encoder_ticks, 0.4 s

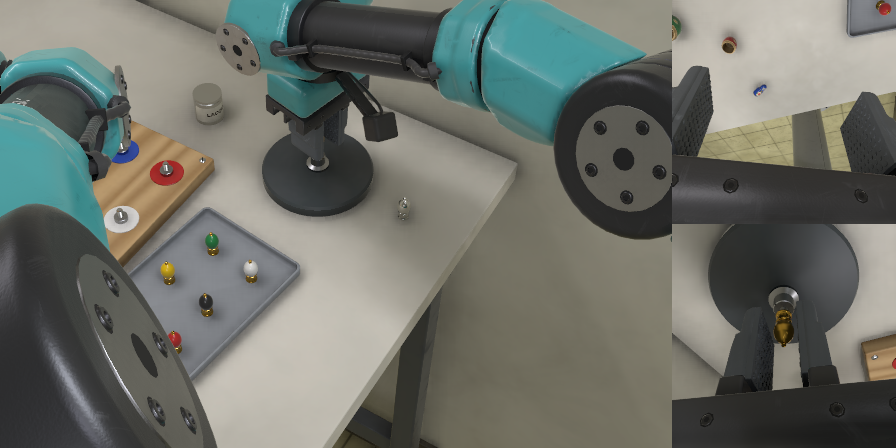R joints -13 73 45 -21 68 5, 834 -95 842, 1 0 -100, -29 96 0, 20. L joints -7 38 92 -24 56 21, 672 256 980, 0 0 -100, 0 -100 0, 94. Camera 160 283 1621, 55 -33 -77, -50 -87 1
1904,2882,2555,1807,2817,2105,20,1973,2476,3091,1771,2681,2290,94

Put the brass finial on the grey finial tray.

1904,2882,2554,1808,2818,2664,20,1973,2476,3091,1771,2681,2290,94
